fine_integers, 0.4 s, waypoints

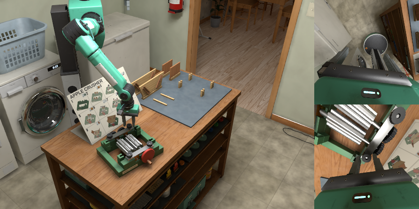R 199 -745 111, 1 1 -100, -94 35 0, 38. L 352 278 429, -1 0 -100, 0 -100 0, 110. Base. Camera 69 -2018 1138, 18 80 -58, 98 -22 0
19940,-74514,11108,-17887,25717,54,3788,35241,27825,42900,-31403,3,105,11000,0,0,0

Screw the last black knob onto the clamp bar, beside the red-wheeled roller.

19845,-74495,11192,-27788,14612,-9,3788,35174,27870,42925,-31390,-8,27,11000,0,0,-3
